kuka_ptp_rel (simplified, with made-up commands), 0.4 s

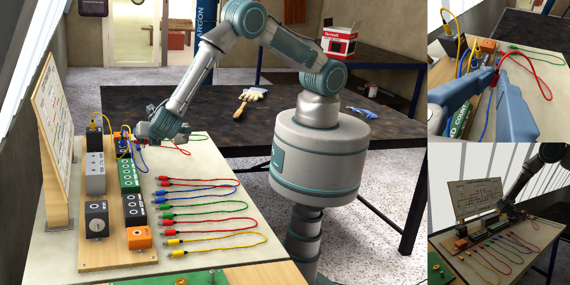R joints -24 56 90 -65 68 -26, 638 37 97, 23 -82 -53, -97 -17 -15, 11. Torso joints 250. Base. Camera 630 1396 655, -15 -91 -38, -99 13 7

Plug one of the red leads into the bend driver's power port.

PTP_REL {A1 -3.38, A2 3.30, A3 8.65, A4 -27.65, A5 6.01, A6 7.04}
GRIP(0.0)
